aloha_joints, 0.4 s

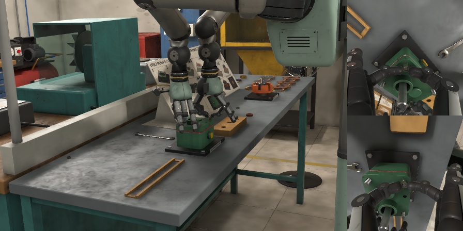R joints 93 26 -113 121 -71 -9 -3, 395 -100 96, 1 -1 -100, -99 -11 -1, 9, tips 0 -15 129, 23 87 141, 0 11 130, -23 89 139. L joints 97 7 -117 99 -64 2 -46, 465 0 96, 1 0 -100, 68 -73 1, 9, tips 0 15 129, 23 -85 143, 0 -11 130, -23 -84 142. Torso joints 837. Base. Camera -183 1358 511, 43 -87 -25, -90 -44 -4
[1.698, 0.126, -2.038, 1.725, -1.109, 0.042, -0.809, 0.07, 0.000, 0.015, 0.129, 0.023, -0.085, 0.143, 0.000, -0.011, 0.130, -0.023, -0.084, 0.142, 1.622, 0.449, -1.965, 2.105, -1.233, -0.157, -0.059, 0.07, 0.000, -0.015, 0.129, 0.023, 0.087, 0.141, 0.000, 0.011, 0.130, -0.023, 0.089, 0.139, 0.837, 0.000, 0.000, 0.000]

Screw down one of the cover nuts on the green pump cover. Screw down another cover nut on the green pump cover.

[1.686, 0.128, -2.022, 1.718, -1.128, 0.036, -0.713, 0.13, 0.000, 0.018, 0.129, 0.023, -0.092, 0.138, 0.000, -0.016, 0.130, -0.023, -0.091, 0.138, 1.626, 0.448, -1.970, 2.108, -1.227, -0.156, -0.160, 0.12, 0.000, -0.019, 0.129, 0.023, 0.094, 0.137, 0.000, 0.014, 0.130, -0.023, 0.092, 0.138, 0.837, 0.000, 0.000, 0.000]
